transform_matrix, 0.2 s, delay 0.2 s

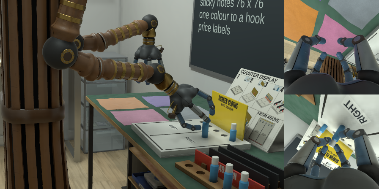R 548 -130 109, 75 -15 -64, 19 98 0, 18, tips 0 -15 180, 45 0 179, 0 23 179, -32 0 179. L 470 331 178, 0 0 -100, 97 -26 0, 60, tips 0 40 179, 40 0 179, 0 -40 179, -40 0 179. Base. Camera -239 -1459 548, 35 91 -23, 94 -35 4
right matrix: -0.626 0.194 0.755 0.548 0.128 0.981 -0.146 -0.130 -0.769 0.005 -0.639 0.109; gripper: 0.018; thumb: 0.000 -0.015 0.180; index: 0.045 0.000 0.179; middle: 0.000 0.023 0.179; ring: -0.032 0.000 0.179
left matrix: 0.260 0.966 0.002 0.470 0.966 -0.260 0.001 0.331 0.001 0.002 -1.000 0.178; gripper: 0.060; thumb: 0.000 0.040 0.179; index: 0.040 0.000 0.179; middle: 0.000 -0.040 0.179; ring: -0.040 0.000 0.179
base: 0.000 0.000 0.000

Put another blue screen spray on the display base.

right matrix: -0.626 0.194 0.755 0.547 0.128 0.981 -0.146 -0.130 -0.769 0.005 -0.639 0.110; gripper: 0.003; thumb: 0.000 -0.010 0.179; index: 0.044 0.000 0.179; middle: 0.000 0.021 0.179; ring: -0.032 0.000 0.178
left matrix: 0.260 0.966 0.002 0.470 0.966 -0.260 0.002 0.331 0.002 0.001 -1.000 0.178
